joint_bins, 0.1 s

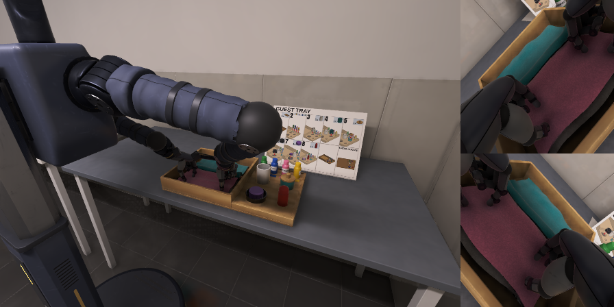R joints 35 80 -79 120 28 -25 47, 388 -299 37, -1 6 -100, 91 41 1, 18, tips 15 23 125, 15 69 126, 6 44 74, -10 40 66, -21 39 60. L joints 51 3 -99 101 12 -84 90, 376 -137 36, 0 -6 -100, -96 26 -2, 18, tips 16 -23 124, 15 -68 125, 6 -44 74, -10 -40 66, -22 -39 60. Torso joints 760. Base. Camera -246 -693 534, 79 44 -43, 48 -88 -2

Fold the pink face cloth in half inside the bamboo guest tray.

129 127 128 127 130 128 126 48 128 128 128 128 128 128 128 128 128 128 128 128 128 128 128 128 128 129 128 129 129 127 46 128 128 128 128 128 128 128 128 128 128 128 128 128 128 128 128 128 128 128
